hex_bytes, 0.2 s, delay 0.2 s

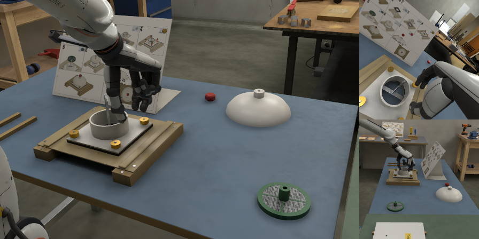R -140 410 833, -1 100 -3, 49 3 87, 52, tips 21 29 177, 34 101 178, 9 103 178, -14 57 93, -31 55 85. Base. Camera 526, -2 47 88, 100 4 0

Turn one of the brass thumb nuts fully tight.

7F88468067F280463AB938007E08018007F1800800800800800800800800800800800800800
